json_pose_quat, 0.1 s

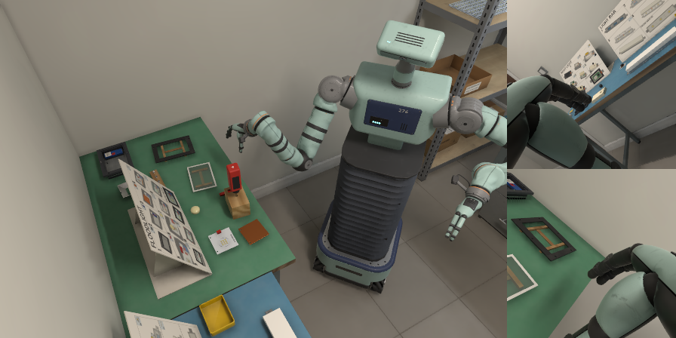R 341 -540 180, 10 -27 -96, -51 -84 18, 76, tips 12 -7 103, 17 80 106, 4 82 105. L 463 266 180, 44 -12 -89, -86 23 -46, 81, tips 13 10 103, 18 -89 104, 3 -89 105. Base. Camera 1317 21 1165, -63 -31 -71, -41 91 -4
{"right": {"position": [0.341, -0.540, 0.180], "rotation": [0.119, 0.955, -0.258, 0.084], "gripper": 0.076, "thumb": [0.012, -0.007, 0.103], "index": [0.017, 0.080, 0.106], "middle": [0.004, 0.082, 0.105]}, "left": {"position": [0.463, 0.266, 0.180], "rotation": [0.141, -0.592, 0.771, -0.189], "gripper": 0.081, "thumb": [0.013, 0.010, 0.103], "index": [0.018, -0.089, 0.104], "middle": [0.003, -0.089, 0.105]}, "base": [0.000, 0.000, 0.000]}

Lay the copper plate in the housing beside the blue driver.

{"right": {"position": [0.360, -0.489, 0.185], "rotation": [0.125, 0.965, -0.220, 0.072], "gripper": 0.078, "thumb": [0.012, -0.008, 0.104], "index": [0.018, 0.083, 0.105]}, "left": {"rotation": [0.140, -0.592, 0.771, -0.189]}}
